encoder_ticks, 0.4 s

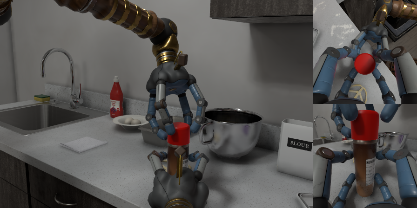R joints 74 17 -75 91 105 -78 51, 628 -90 88, 18 98 0, 69 -13 -71, 81, tips 0 -52 178, 50 1 178, 2 48 177, -49 -2 178. L joints -70 97 105 111 -65 -91 9, 628 -83 197, 8 -51 -86, -61 -70 36, 63, tips 0 41 180, 41 -1 179, 1 -41 179, -42 0 179. Torso joints 450. Camera 477 -790 424, 13 97 -22, 99 -13 2
2889,2244,1198,3088,3246,1165,2626,81,0,-52,178,50,1,178,2,48,177,-49,-2,178,1255,3149,3239,3315,1313,1009,2151,63,0,41,180,41,-1,179,1,-41,179,-42,0,179,450

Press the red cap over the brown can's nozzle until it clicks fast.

2889,2245,1198,3088,3247,1165,2626,91,0,-56,178,56,0,178,1,56,178,-56,0,178,1256,3149,3240,3315,1313,1008,2150,71,0,46,179,45,0,178,0,-46,179,-46,0,179,450
